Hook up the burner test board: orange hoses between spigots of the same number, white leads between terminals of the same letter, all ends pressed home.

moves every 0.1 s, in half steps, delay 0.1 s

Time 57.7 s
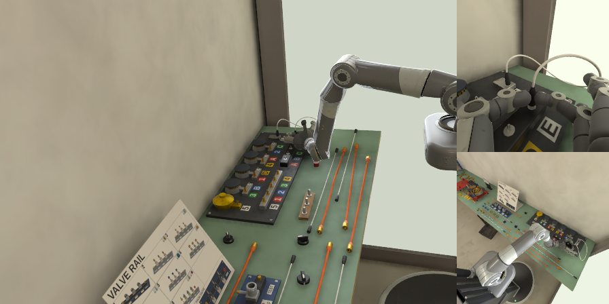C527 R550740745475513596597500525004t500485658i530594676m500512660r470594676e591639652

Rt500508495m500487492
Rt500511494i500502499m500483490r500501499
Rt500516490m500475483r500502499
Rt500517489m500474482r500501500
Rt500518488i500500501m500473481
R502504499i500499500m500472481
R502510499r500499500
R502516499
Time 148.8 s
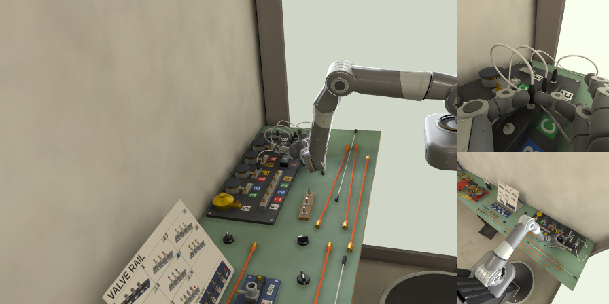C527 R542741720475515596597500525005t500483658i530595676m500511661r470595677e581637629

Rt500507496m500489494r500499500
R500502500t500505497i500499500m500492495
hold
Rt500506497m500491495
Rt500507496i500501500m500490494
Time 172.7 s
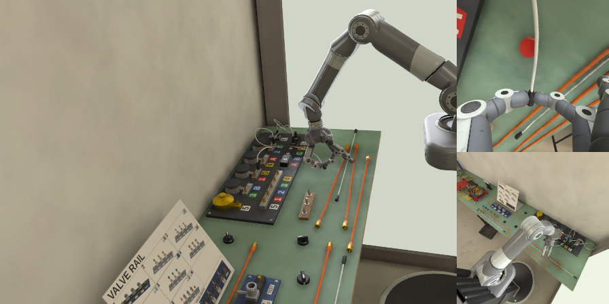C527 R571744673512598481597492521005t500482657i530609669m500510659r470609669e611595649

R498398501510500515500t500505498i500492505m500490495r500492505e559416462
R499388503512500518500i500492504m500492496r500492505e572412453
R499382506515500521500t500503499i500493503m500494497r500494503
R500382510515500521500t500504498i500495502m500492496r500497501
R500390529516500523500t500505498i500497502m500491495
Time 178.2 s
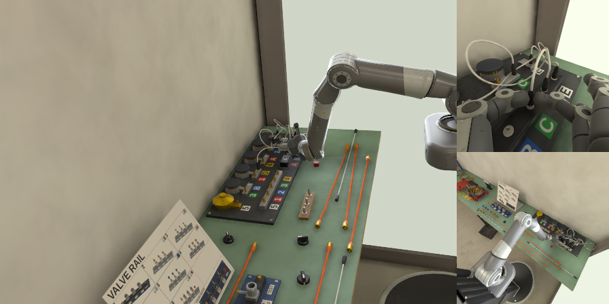C527 R542740721477531592597498525005t500482657i530595676m500510660r470595676e582628624

R500504500496500498500
R500504500494500499500t500512493i500502499m500480486r500502499
R500504500496500501500t500516491m500475482
Ri500501500m500474482r500501500
R502510499t500517490i500499500m500473481r500499500
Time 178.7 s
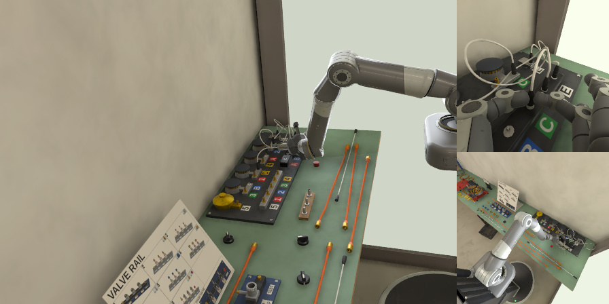C527 R542740721477534591597498525004t500483657i530596676m500510660r470596675e582627625

R502518499
R502524499
R501524497
R501530497
R501536497
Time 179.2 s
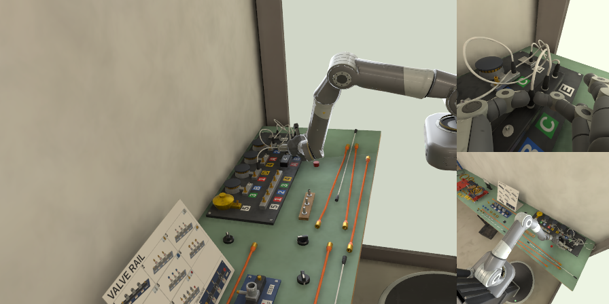C527 R542742721477533591597498525004t500483657i530594676m500511659r470594676e582630625

R502534496
R503540498
hold
R502540496
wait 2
R502528499
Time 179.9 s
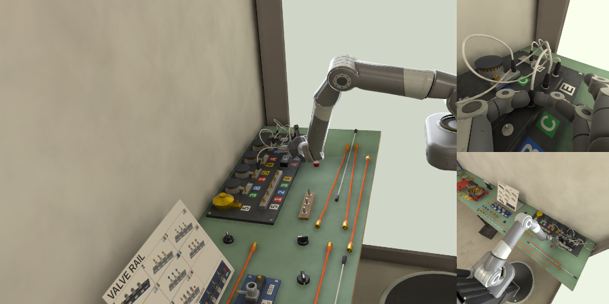C527 R542743721476532592597499525004t500483657i530594676m500511659r470594676e581631625

R502514499
R502504499e505490507
R500496500
R500494500
Rt500515491i500499501m500475483r500499501
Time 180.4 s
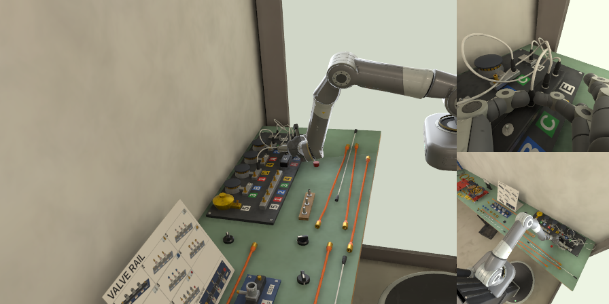C527 R542742721477535591597498525004t500483657i530594676m500510660r470594676e582628626

hold
Rt500517490m500473481r500500501
Rt500513493i500501500m500479487
R500498500t500504498i500501500m500492496
R500500500t500499500m500501500
R499502503t500498500m500502500r500500499
R500502500t500496500i500499500m500503500
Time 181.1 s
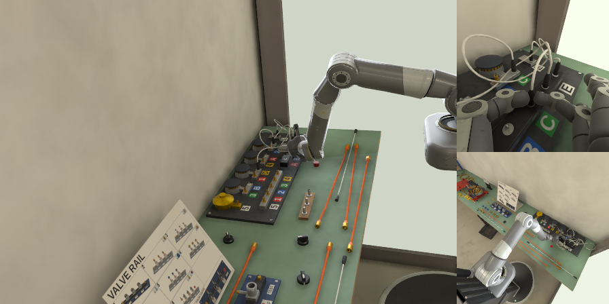C527 R542742721477534591597498525006t500482658i530595676m500512661r470595677e582629626

R504496488t500495500m500503500
R508490473t500487500i500514492m500514499r500515492
R513478455t500483500i500523487m500520499r500517491
R519464446499500498500t500488500i500522486m500516500r500521488
R535450455498498487500t500494500i500516488m500509500r500517488
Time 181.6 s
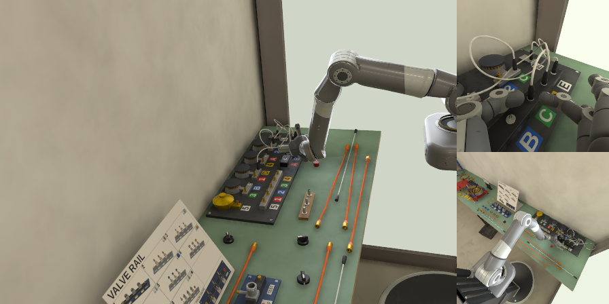C527 R544738714476534591597498526035t500469658i530611668m500527660r470608669e583621621

R552444470498494475500t500498501i500510492r500512491
R564456498495490465500t500499500r500508494
R565472521493486454500i500504497
R561484533492484450500r500502498
R557486534491482451500
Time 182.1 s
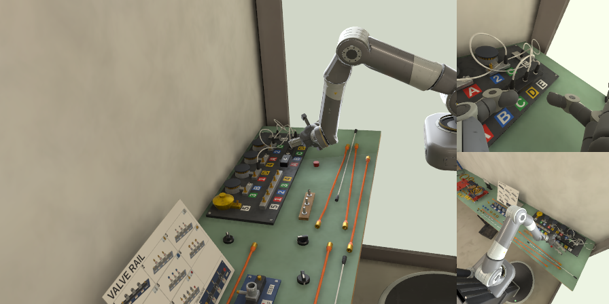C527 R559727712480545587589470535045t500465657i530624657m500533660r470624658e592603621

R553488532490482454500r500502498
R549490529490480454500r500504496
R547492531488478455500
R545494530490476456500
R545496530488474457500r500503497
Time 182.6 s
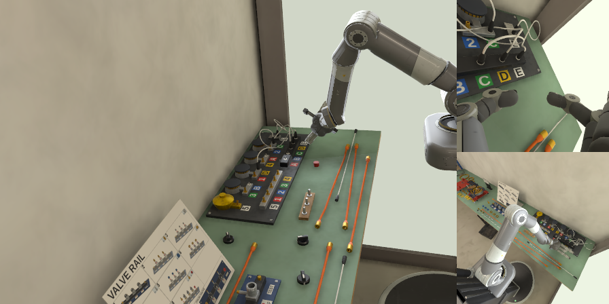C527 R573725720487560579558440555045t500465657i530625657m500533660r470622660e599594626

R545496530486472459500
R542496530487470460500
R543498531487470460500
R542498530486468461500r500503497
R542498530485466464500
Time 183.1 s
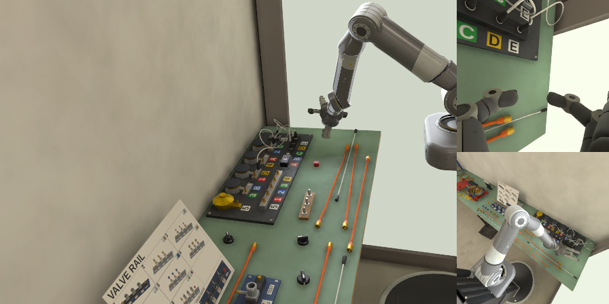C527 R585725728492573568513433573045t500465657i530625657m500533660r470621660e603591630

R543498531485466464500
R543498531485466467500r500503497
R540498531484464470500
R544498533484462470500r500503497
R546500532483460471500r500503497
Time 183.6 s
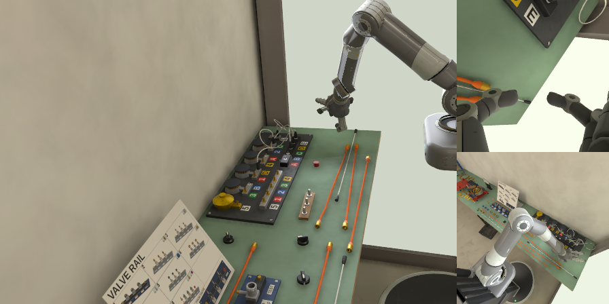C527 R597724737497584555466447578045t500465657i530625657m500533660r470619662e611589640

R545502530482460474500r500503497
R547504533481460476500r500503497
R548506535483458478500r500503497
R551512536481458479500
R551516536482458481500r500505496
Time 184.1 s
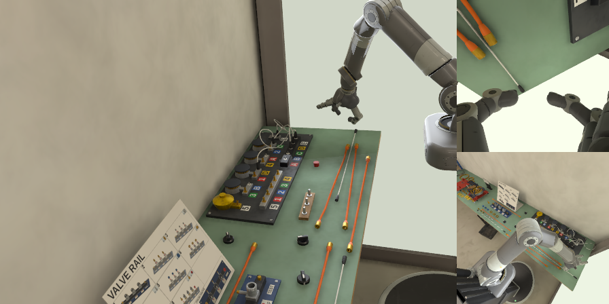C527 R610726745500592539426474562045t500465657i530625657m500533660r470616665e626588656

R550520534483462485500r500506495e548520557
R547522531485466488500e544522550
R539520525489474491500r500505496e538520542
R530514519491482494500r500505496e530516530
R517508510496490498500r500505496
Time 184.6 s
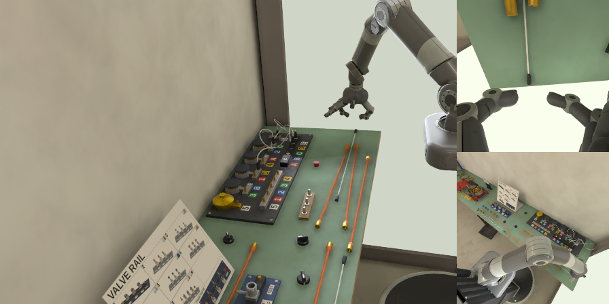C527 R623731753502597526408492538045t500465657i530625657m500533660r470620661e637594669

Rr500503497
R499498498500500500500
Rr500502498
R500500500
R501506502500498500500t500506501m500496500
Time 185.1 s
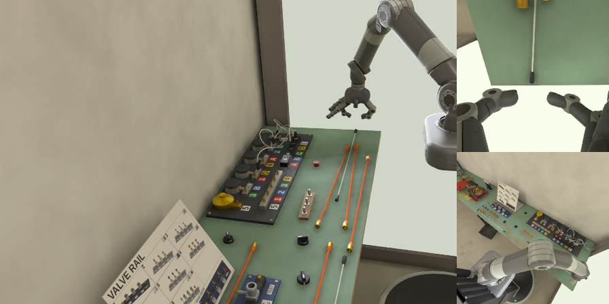C527 R624732754502597525407493535045t500465657i530625657m500533660r470624657e638594670

R501530509500490500500t500507501m500495500
R504558517500482500500m500495500
R505574521500478500500t500505500m500495500
R504572519500478500500m500495500
R501562516501486502500t500503500m500495500
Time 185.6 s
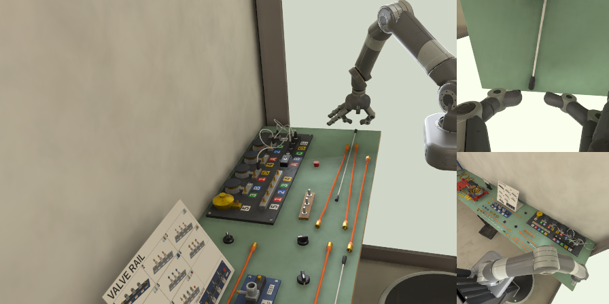C527 R625745758499597524403494522032t500472658i530625657m500527660r470625657e641605679

R499548513t500503500m500495500
R500532510m500495500
R499518506t500503499m500495500
R500508500t500504499m500495500
Rm500495500
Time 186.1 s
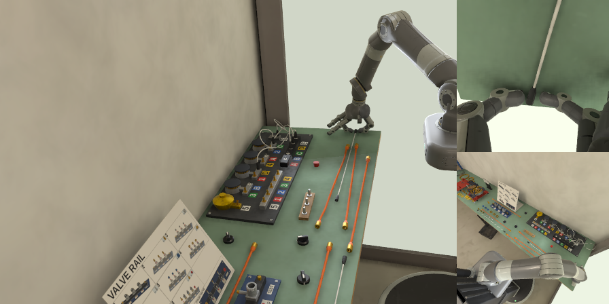C527 R625755761498597525402493518020t500475657i530625657m500519660r470625657e642611683

Rt500503501m500495500
Rt500503501m500495500
Rt500503501m500495500
Rt500504501m500495500
Rt500504501m500495500
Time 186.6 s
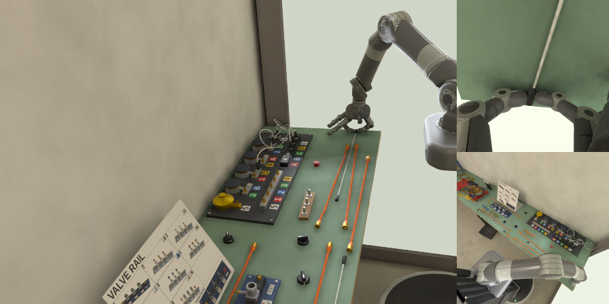C527 R625755761498597525402493518009t500479657i530625657m500512660r470625657e642611683

Rt500499501m500499500
Rt500501499i500498501m500497497r500498501
Rt500503498i500493506m500493495r500493506
R499502498t500506497i500493506m500490494r500493506
R497492499t500504498i500492506m500493496r500492506
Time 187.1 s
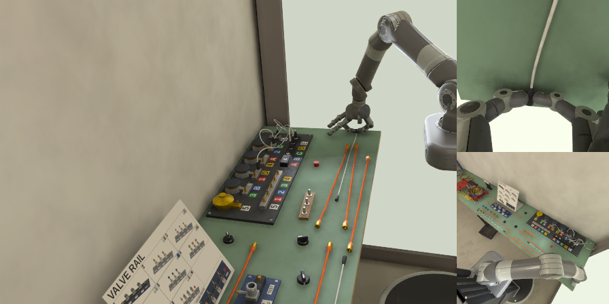C527 R625755761498597525402493518006t500481657i530621660m500510659r470621660e642611683

R497478499t500506498i500492506m500491496r500492506
R499460498i500492506r500492506
R498446497501502502500t500504499i500492505m500494498r500492505
R490430492503508505500i500492505r500492505
R481418486507514507500i500492505m500494497r500492505
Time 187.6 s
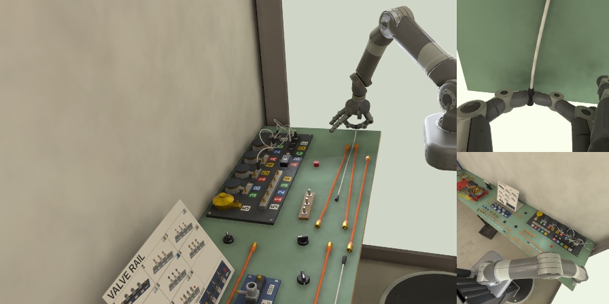C527 R624745760497597526402491519005t500481658i530608669m500510660r470608669e643602678

R472406480510518510500t500504498i500492505r500492505
R464398476510522515500t500505497i500492504m500493496r500492504
R463394474510526518500t500506497i500495502m500491495
R464392472510528518500t500507496i500497501m500490494r500496502
R459392472511528519500i500497501m500489493r500497501
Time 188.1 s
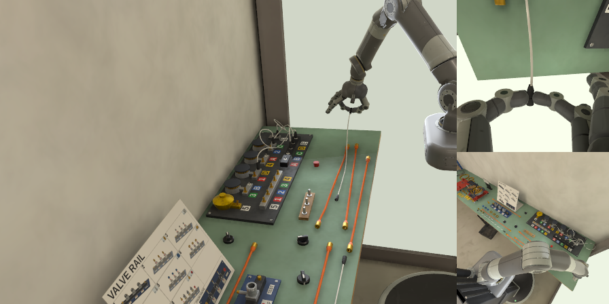C527 R616717755490593536410476537005t500481658i530598675m500509660r470598675e642582660

R459394472510528522500t500508495m500487492
R454398471510530525500t500509495r500498501
R444402471509530528500t500510495m500485492
R431414467509530528500
R425426464509530528500
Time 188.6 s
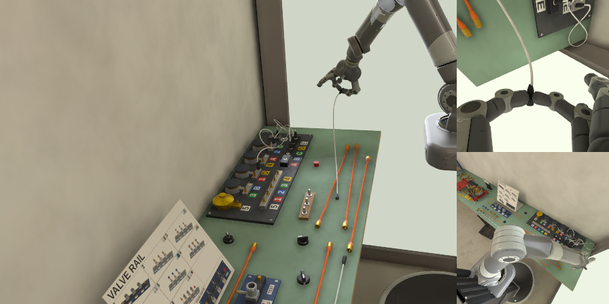C527 R602688747481585550433452557005t500481658i530595676m500509660r470595676e642568637

R426438466507526529500
R431442470505522528500
R435444472505522528500
R432444471504524531500
R427442467504522531500
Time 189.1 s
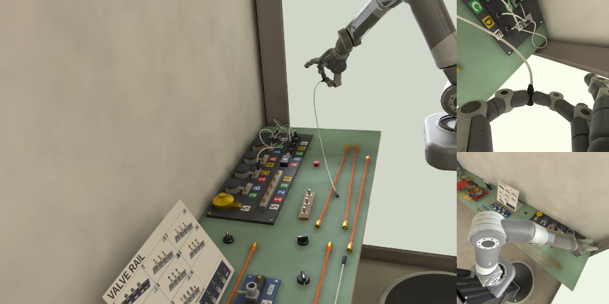C527 R582671738472575560465434566005t500481658i530595676m500509661r470595676e637564621

R428442469503520532500
R431444470502520535500e488496455
R430448468502520535500e485500452
R420452458501520538500
R425480447499520542500
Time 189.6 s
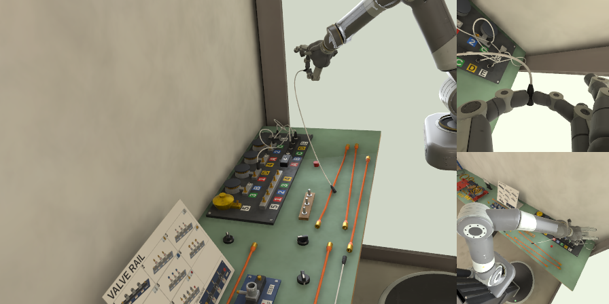C527 R562655729462563568502427569005t500481658i530595676m500509661r470595676e633564606

R452538441498518543500
R478586440498516543500
R493606444496514544500
R495610443493512543500e459524535
R495610443493510543500
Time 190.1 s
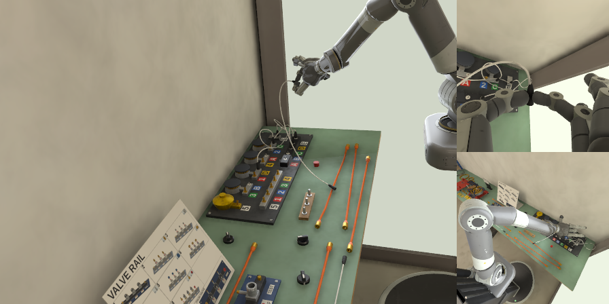C527 R552671713451547573542439567005t500481658i530595676m500509661r470595676e624568607

R494610441494506541500
R496606445493504539500
R496606445491504540500
R495608443491504537500e402600516
R491606448492502534500e406614511
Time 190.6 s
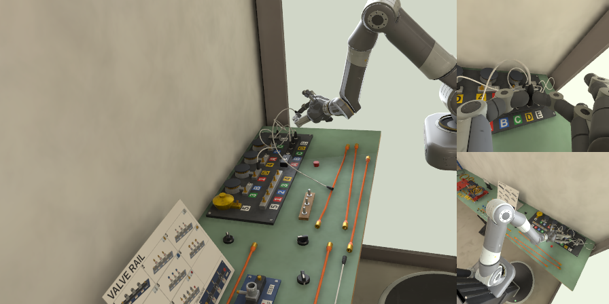C527 R550701697441532574565465567005t500481658i530595676m500509661r470595676e600589614

R481606455493500532500
R473600470493500529500
R454580500494500523500
R444560521495498518500i500499501m500487492r500499500
R451544528497498509500m500486491
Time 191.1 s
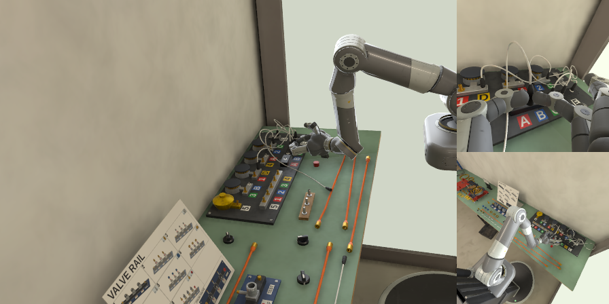C527 R541727690435520573572488568005t500481658i530595676m500509661r470595676e583619619

R465536524t500510494
R479530515
R490522507r500501500
R498510501m500487492
R500502500t500507496i500499500m500491494r500499500
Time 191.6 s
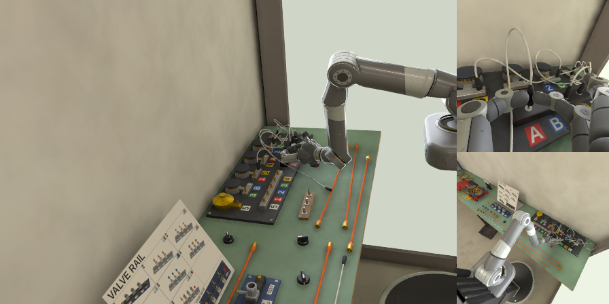C527 R535736694434519572572491569005t500481658i530594677m500509661r470594676e581627621

Rt500505497m500493496r500499500
hold
Ri500501500r500501500
hold
hold
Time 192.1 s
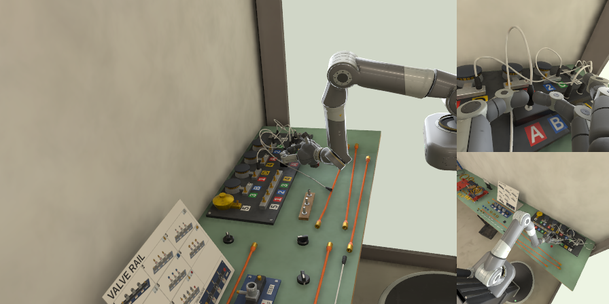C527 R535736694433519572572491569005t500481658i530594677m500509661r470594676e581626621

hold
hold
R500502500506500508500
R500506500514500517500
R500510500516498520500t500506497
